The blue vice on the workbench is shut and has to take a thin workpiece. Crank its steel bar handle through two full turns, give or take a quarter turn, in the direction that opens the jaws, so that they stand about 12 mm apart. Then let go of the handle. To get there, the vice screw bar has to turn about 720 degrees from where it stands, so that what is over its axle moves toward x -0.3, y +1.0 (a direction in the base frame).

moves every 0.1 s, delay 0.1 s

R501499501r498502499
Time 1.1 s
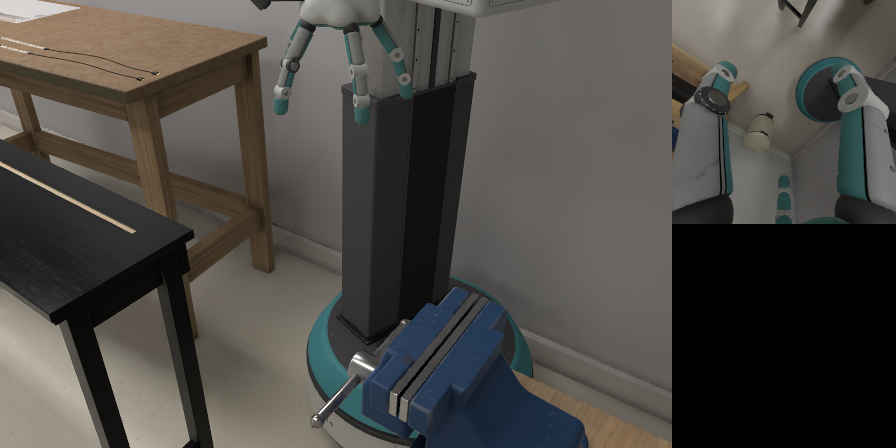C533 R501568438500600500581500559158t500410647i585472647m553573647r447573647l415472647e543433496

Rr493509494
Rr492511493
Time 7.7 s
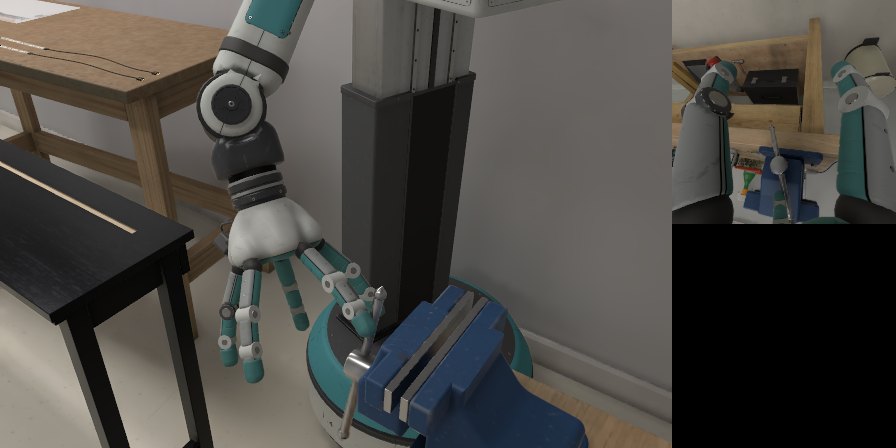C533 R492611368530583453593463495158t500410647i585472647m553573647r427587633l415472647e516489458

R509540514r507504500
R500544502500497501500r509501503
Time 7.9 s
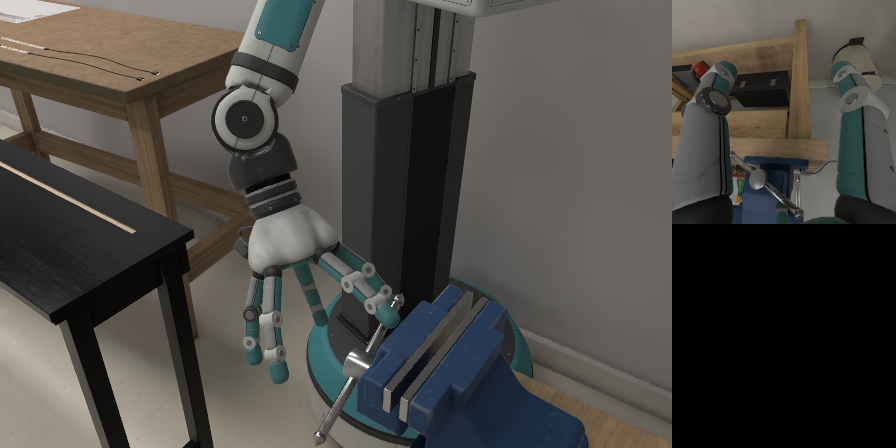C533 R497618373534583456591460494158t500410647i585472647m553573647r426596626l415472647e516492458

R490541488497498504500r509501503
R481536477494499506500r508501503
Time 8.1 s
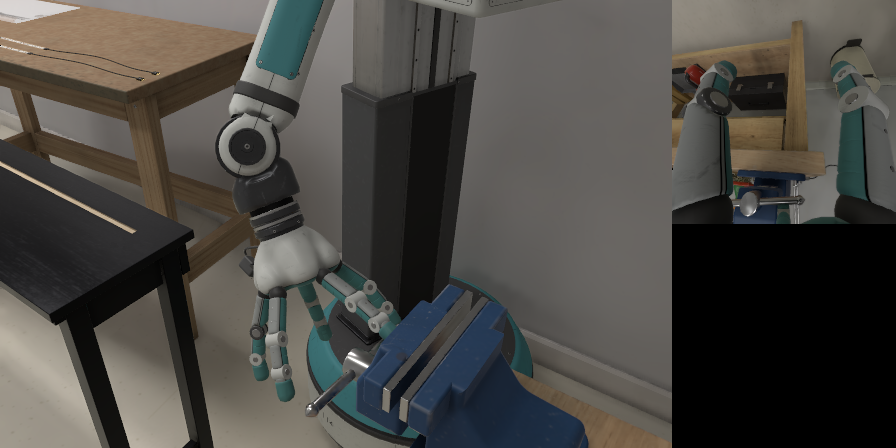C533 R497626373535583457591459496158t500410647i585472647m553573647r429598626l414472647e515499457

R474523468492499508500r503497503
R471509463491500509500r497493503
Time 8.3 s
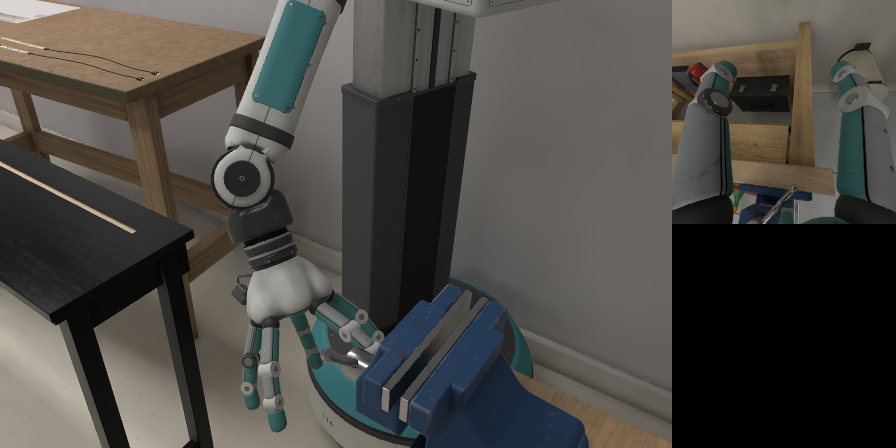C533 R493634368533582453592462498158t500410647i585472647m553573647r435601627l415472647e514510456

R470492462491501508500
R472479465492502507500r496492503
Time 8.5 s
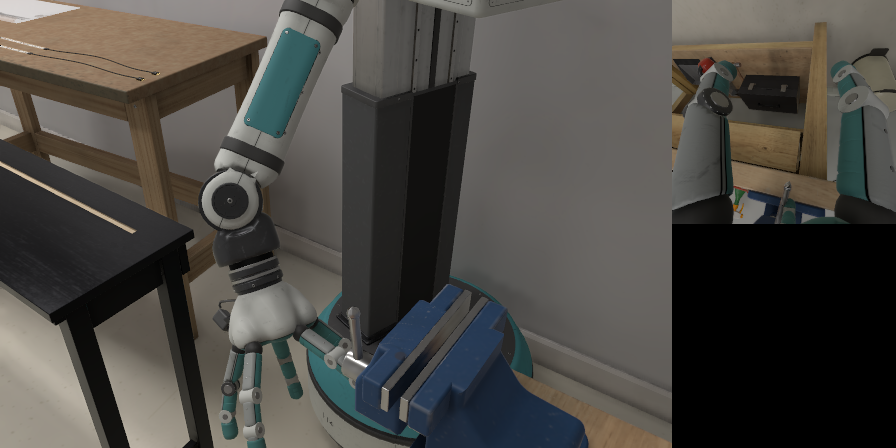C533 R488637361529580448594467502158t500410647i585472647m553573647r438601628l415472647e514520457

R477466473494503505500r495494502
R485456483496503503500r492497499
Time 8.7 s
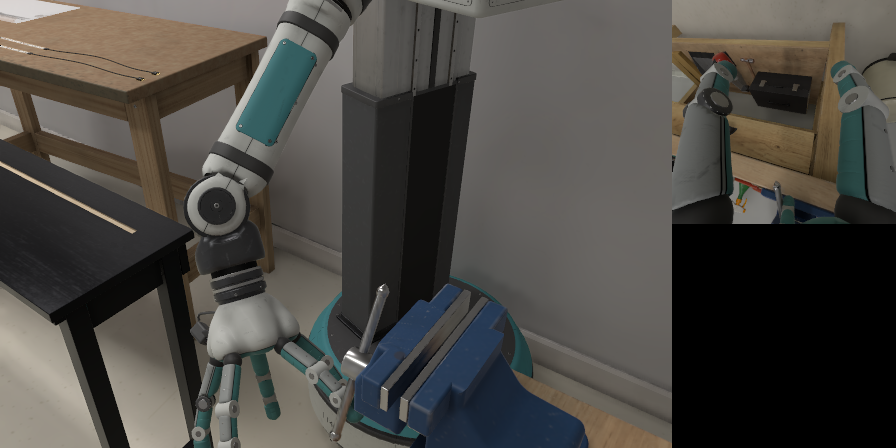C533 R482634354526578444596472505158t500410647i585472647m553573647r439597631l415472647e515526457

R495452496500503500500r490500496
R505452509503502498500r488503493
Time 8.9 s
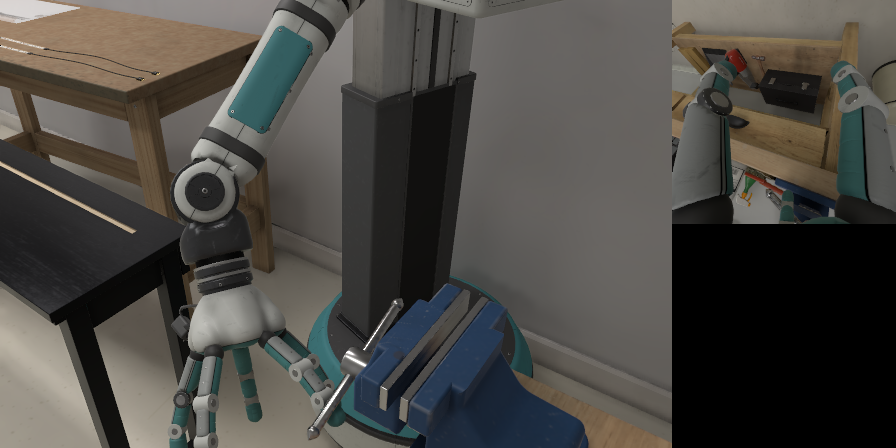C533 R479626350523577441597475505158t500410647i585472647m553573647r441590636l415472647e514522457

R515458521505501495500r487504492
R524467531507501493500r487505491
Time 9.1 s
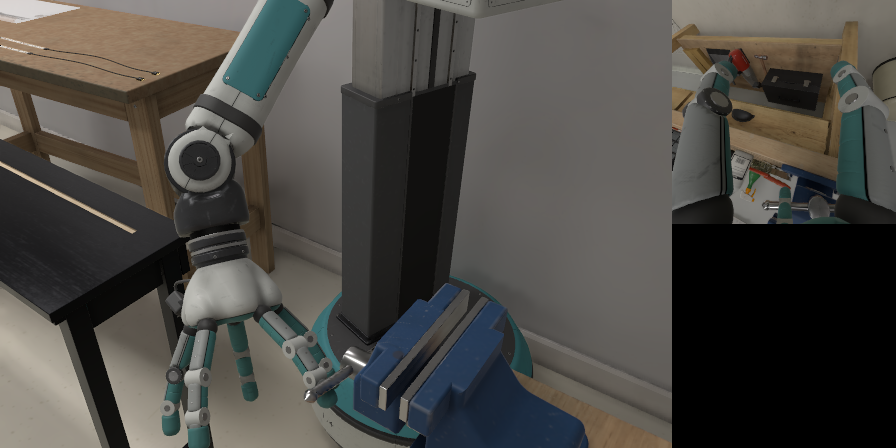C533 R479617351522579442597475503158t500410647i585472647m553573647r438585638l415472647e514510456

R529481538508500492500r491509491
R531495541509499492500r499514491
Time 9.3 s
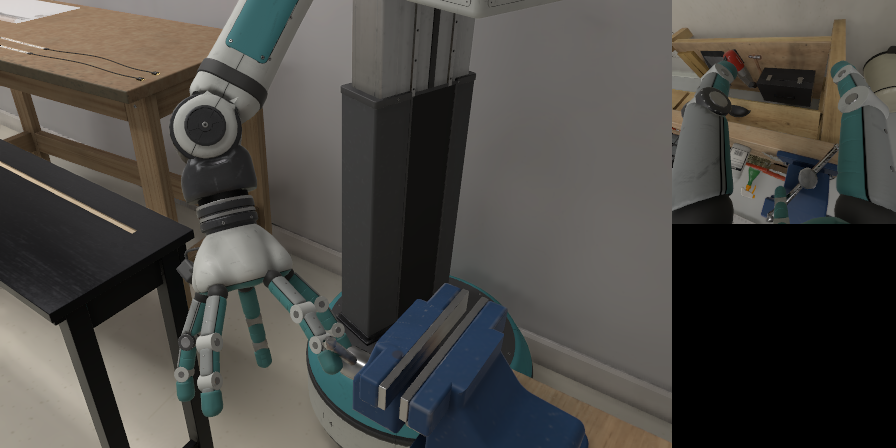C533 R483611357525580446596470500158t500410647i586472647m553573647r432580638l415472647e515498457

R528509538508498493500r500515492
R523518531506498495500r501514493
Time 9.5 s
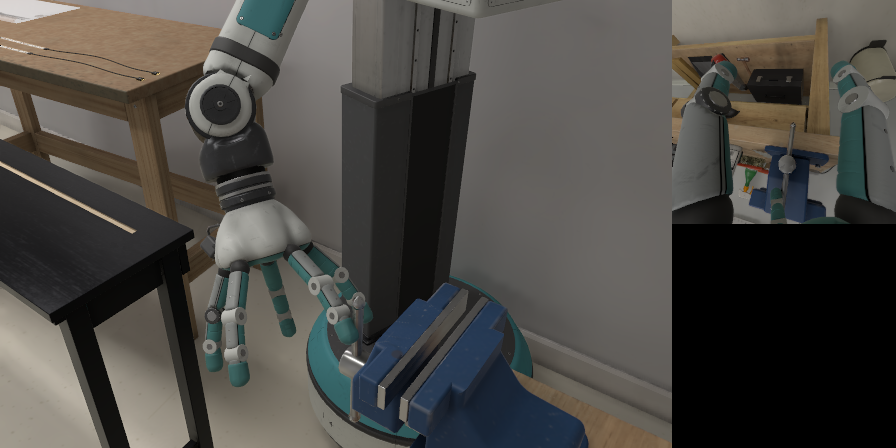C533 R489610365529582451594465497158t500410647i585472647m553573647r427580635l415472647e515490459

R518521523504497497500r503511495
R511519515503497499500r504509497
